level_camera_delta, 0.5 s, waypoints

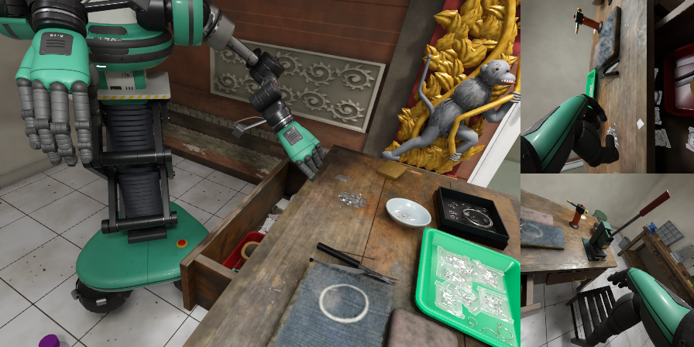R -232 195 378, 0 100 0, 29 0 -96, 96, tips 15 -12 123, 21 106 124, 4 106 125, -13 107 122, -28 104 102. L 156 382 615, 52 83 18, -34 1 94, 16, tips 17 -24 106, 17 -65 108, 6 -43 74, -10 -40 66, -22 -40 60. Camera 461, 5 53 84, 100 -8 0

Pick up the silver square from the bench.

R500500500500500500500 L501506499500500499496t500495500i500499500m500500501r500499500l501501500
